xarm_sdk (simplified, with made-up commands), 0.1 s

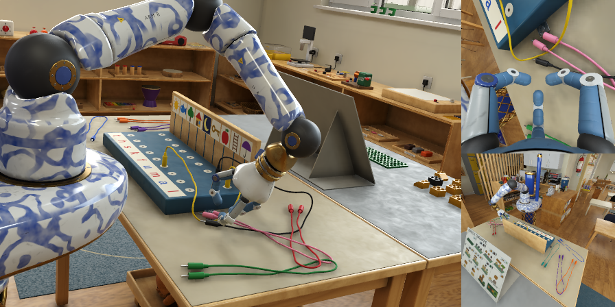R 417 -99 791, -10 59 -80, 13 -79 -60, 27, tips 0 -21 133, 19 11 132, -18 11 132. Base. Camera -364 -764 1244, 73 62 -30, 67 -73 12
arm.set_servo_cartesian([417.1, -99.2, 790.6, -143.1, -0.1, 9.4])
arm.set_gripper_position(160)
arm.move_thumb(0.0, -21.0, 132.5)
arm.move_index(18.6, 10.9, 132.4)
arm.move_middle(-18.4, 10.9, 132.4)
base.move(0.0, 0.0, 0.0)

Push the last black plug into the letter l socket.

arm.set_servo_cartesian([420.6, -95.1, 785.3, -143.1, -0.1, 13.4])
arm.set_gripper_position(161)
arm.move_thumb(0.0, -20.9, 132.4)
arm.move_index(18.7, 10.9, 132.6)
arm.move_middle(-18.5, 10.8, 132.6)
base.move(0.0, 0.1, 0.0)
